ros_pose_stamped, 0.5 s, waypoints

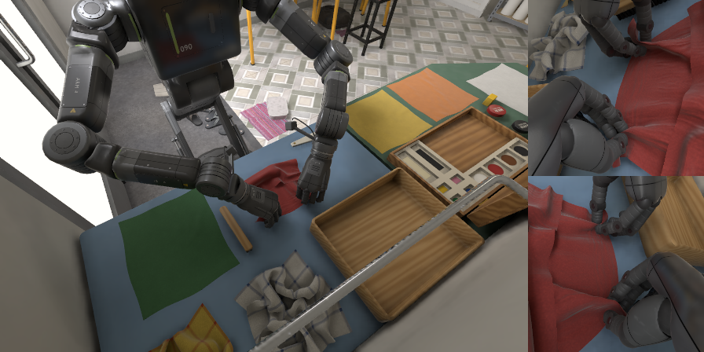R 540 -59 14, 1 1 -100, 57 82 1, 0, tips 16 42 122, 21 56 124, 4 58 125, -13 54 122, -27 56 109. L 548 74 14, 0 0 -100, -58 82 0, 0, tips 16 -43 121, 21 -56 124, 4 -58 124, -12 -56 122, -28 -57 109. Base. Camera 824 -219 663, -50 28 -82, 52 85 -2
right_pose: {position: {x: 0.5398, y: -0.0594, z: 0.0140}, orientation: {x: 0.301, y: 0.954, z: 0.005, w: 0.001}}
right_gripper: {position: 0.0000}
right_thumb: {thumb_x: 0.0158, thumb_y: 0.0419, thumb_z: 0.1224}
right_index: {index_x: 0.0207, index_y: 0.0564, index_z: 0.1244}
right_middle: {middle_x: 0.0042, middle_y: 0.0575, middle_z: 0.1245}
right_ring: {ring_x: -0.0125, ring_y: 0.0539, ring_z: 0.1215}
right_little: {little_x: -0.0274, little_y: 0.0558, little_z: 0.1095}
left_pose: {position: {x: 0.5480, y: 0.0736, z: 0.0138}, orientation: {x: 0.303, y: -0.953, z: 0.001, w: 0.001}}
left_gripper: {position: 0.0000}
left_thumb: {thumb_x: 0.0157, thumb_y: -0.0428, thumb_z: 0.1213}
left_index: {index_x: 0.0212, index_y: -0.0561, index_z: 0.1242}
left_middle: {middle_x: 0.0044, middle_y: -0.0579, middle_z: 0.1239}
left_ring: {ring_x: -0.0124, ring_y: -0.0556, ring_z: 0.1217}
left_little: {little_x: -0.0277, little_y: -0.0575, little_z: 0.1090}
base: {forward: 0.0000, left: 0.0000, turn_left: 0.000}

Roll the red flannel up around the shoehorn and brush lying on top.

right_pose: {position: {x: 0.5344, y: -0.0597, z: 0.0360}, orientation: {x: 0.301, y: 0.953, z: 0.012, w: 0.036}}
right_gripper: {position: 0.0001}
right_thumb: {thumb_x: 0.0158, thumb_y: 0.0490, thumb_z: 0.1204}
right_index: {index_x: 0.0207, index_y: 0.0514, index_z: 0.1234}
right_middle: {middle_x: 0.0043, middle_y: 0.0561, middle_z: 0.1243}
right_ring: {ring_x: -0.0125, ring_y: 0.0532, ring_z: 0.1215}
right_little: {little_x: -0.0274, little_y: 0.0548, little_z: 0.1095}
left_pose: {position: {x: 0.5426, y: 0.0738, z: 0.0360}, orientation: {x: 0.302, y: -0.953, z: 0.010, w: -0.032}}
left_gripper: {position: 0.0005}
left_thumb: {thumb_x: 0.0166, thumb_y: -0.0461, thumb_z: 0.1201}
left_index: {index_x: 0.0205, index_y: -0.0524, index_z: 0.1233}
left_middle: {middle_x: 0.0044, middle_y: -0.0575, middle_z: 0.1238}
left_ring: {ring_x: -0.0124, ring_y: -0.0547, ring_z: 0.1217}
left_little: {little_x: -0.0277, little_y: -0.0562, little_z: 0.1090}
base: {forward: 0.0002, left: -0.0002, turn_left: 0.000}
